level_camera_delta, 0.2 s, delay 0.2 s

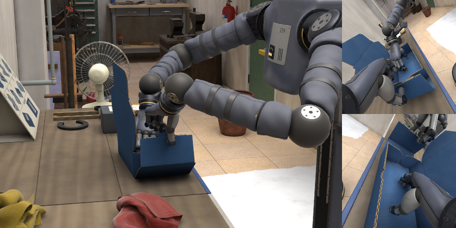R -61 535 1618, -1 100 0, -11 0 -99, 71, tips 15 6 125, 21 94 125, 4 90 125, -12 95 121, -27 94 107. L -17 438 1463, -8 98 20, 35 21 -91, 31, tips 16 -15 107, 16 -78 107, 6 -44 74, -10 -40 66, -21 -39 59. Base. Camera 1372, 0 24 97, 100 0 0

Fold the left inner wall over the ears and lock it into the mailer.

R500518506500500499518t500487499i500499500m500511501r500500500l500502500 L475492568493499497499t500499499i500500500m500500500r500500500l500500500 B500500500
